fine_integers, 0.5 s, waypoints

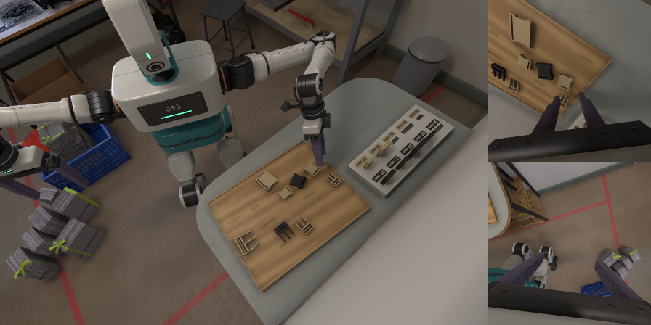R 330 -350 232, 0 0 -100, 0 -100 0, 128. L 360 428 72, 40 12 -91, -81 51 -29, 47. Base. Camera 746 157 833, -50 2 -87, 23 97 -11
32997,-35003,23189,-31414,7,9,12800,35974,42835,7188,-13725,23460,-1417,4673,0,0,0

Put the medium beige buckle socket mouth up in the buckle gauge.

33005,-35005,23183,-31408,7,14,12800,36072,39251,5136,-8322,26315,1590,4673,0,3,1
